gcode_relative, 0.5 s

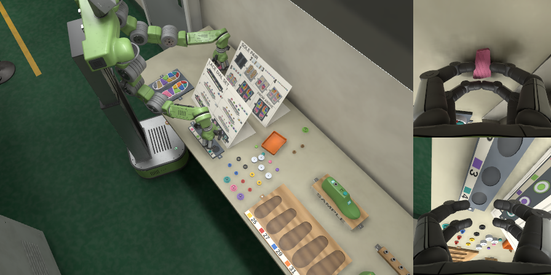R 370 -524 68, 14 -15 -98, 72 70 0, 37, tips 18 -26 131, 18 26 131, -18 26 131, -18 -26 130. L 574 5 7, -17 -10 -98, 53 -85 0, 21, tips 18 19 131, 18 -19 131, -18 -7 130, -18 6 130. Base. Camera 205 -1303 1593, 8 47 -88, 95 -30 -8

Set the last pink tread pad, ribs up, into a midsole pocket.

T1 G91 G1 X0.0 Y0.0 Z0.0 A0.0 B0.0 C0.0 S36.9
T2 G91 G1 X-29.3 Y-1.0 Z43.6 A0.1 B0.0 C3.9 S5.9
T2 M100 (ring) 0.0 1.3 0.7
